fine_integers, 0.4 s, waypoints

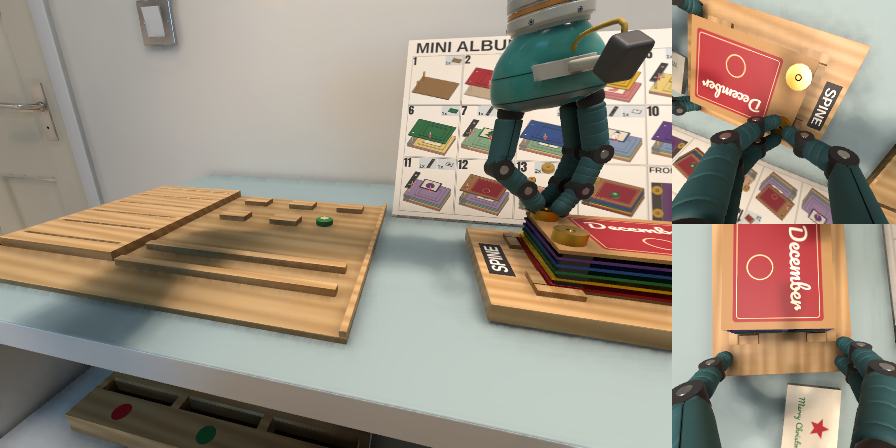R 553 -150 896, -7 37 -93, 97 26 3, 114, tips 0 -66 146, 12 65 147, -12 65 147. L 539 17 936, 11 -17 -98, -48 85 -20, 0, tips 0 7 143, 12 -12 148, -12 -10 148. Base. Head 30 21. Camera 183 47 1020, 81 47 -36, 50 -87 0
55263,-14966,89602,-17218,-22538,-3714,11385,0,-6597,14551,1151,6475,14682,-1152,6519,14656,53928,1671,93628,-7834,29664,-2998,41,0,652,14316,1152,-1165,14826,-1151,-1034,14824,0,0,0,5229,3654

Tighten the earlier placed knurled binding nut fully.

55335,-15000,89195,-17247,-22584,-3803,11136,0,-6321,14604,1152,6646,14675,-1151,6478,14649,53951,1415,92736,-4634,30566,-3193,0,0,-1308,13363,1152,1099,13681,-1152,1020,13696,12,-31,-1,5243,3645
